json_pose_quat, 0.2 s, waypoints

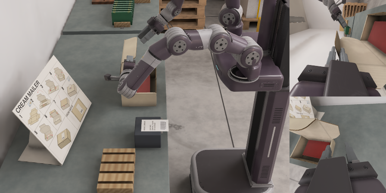R 502 -225 202, 75 25 -61, 31 -95 -1, 46. L 551 80 248, 0 -100 1, 15 0 -99, 17. Base. Camera 439 1548 1103, 3 -81 -58, -100 -1 -3
{"right": {"position": [0.502, -0.225, 0.202], "rotation": [0.076, -0.888, -0.138, -0.432], "gripper": 0.046}, "left": {"position": [0.551, 0.080, 0.248], "rotation": [0.055, 0.052, 0.703, -0.707], "gripper": 0.017}, "base": [0.000, 0.000, 0.000]}

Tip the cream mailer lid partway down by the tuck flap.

{"left": {"position": [0.546, 0.081, 0.233], "rotation": [0.191, 0.190, 0.682, -0.680], "gripper": 0.012}}
